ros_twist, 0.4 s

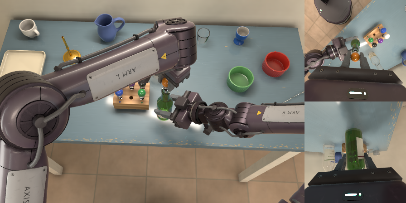R 509 -69 878, 48 70 -53, -83 56 0, 52. L 504 -73 1033, 0 0 -100, 78 62 0, 26. Camera 127 -10 1721, 42 -3 -91, -7 -100 0

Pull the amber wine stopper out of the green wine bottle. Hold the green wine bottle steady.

right_twist: {linear: {x: 0.000, y: 0.000, z: 0.000}, angular: {x: 0.00, y: -0.01, z: 0.00}}
right_gripper: {position: 0.042}
left_twist: {linear: {x: 0.001, y: 0.000, z: 0.004}, angular: {x: 0.00, y: 0.00, z: 0.00}}
left_gripper: {position: 0.000}
